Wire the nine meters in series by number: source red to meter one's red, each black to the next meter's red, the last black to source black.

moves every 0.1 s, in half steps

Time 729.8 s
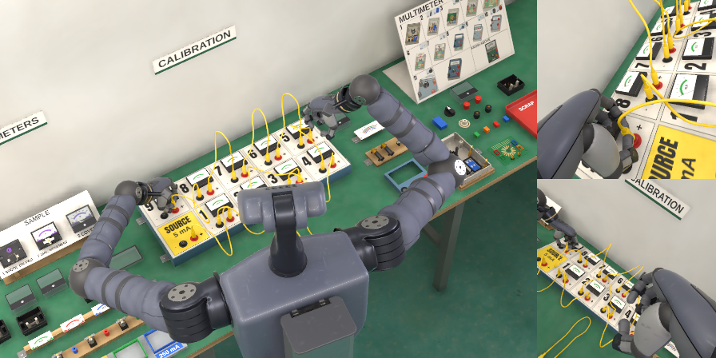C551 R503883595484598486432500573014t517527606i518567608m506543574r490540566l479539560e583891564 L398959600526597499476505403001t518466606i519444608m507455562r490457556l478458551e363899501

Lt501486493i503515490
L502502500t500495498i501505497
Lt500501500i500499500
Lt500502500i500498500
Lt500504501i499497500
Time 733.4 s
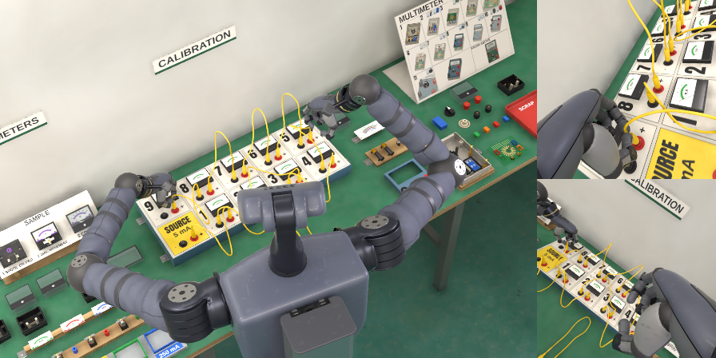C551 R503883595484598486432500573014t517527606i518567608m506543574r490540566l479539560e583891564 L397954600523597495476501403000t518463606i519448608m507456566r490459559l479460553e362896502

L502518498r500499498l500499498
L502524498498500500500m500499498
L500526498
L502528498r500499499l500499499
L503530496
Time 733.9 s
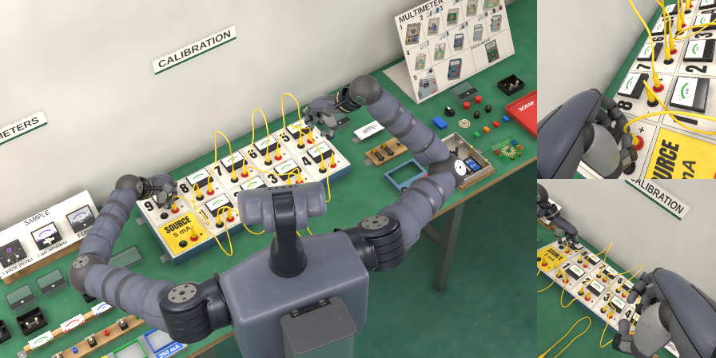C551 R503883595484598486432500573014t517527606i518567608m506543574r490540566l479539560e583891564 L398956600523597496477501403000t518464606i519448607m507455563r490458557l478458551e363897503

L503536494
L504538497
L505538495
hold
hold
hold
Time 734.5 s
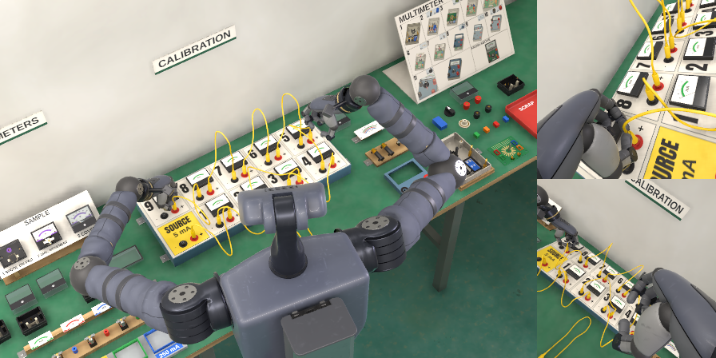C551 R504883594484598486432500573014t517527606i518567608m506543574r490540566l479539560e583891564 L398958600523597496477502403000t518464604i519447607m507455563r490458556l478458551e363898503

L502520498
L500504500t501490498m500499499r499499500
L500502500t501494499i501504498m500500502r500500501l500501501
L500502500t500502501i499495499m500501507r500501503l501502505
L502500500t500507502i498488500m499501508r500502508
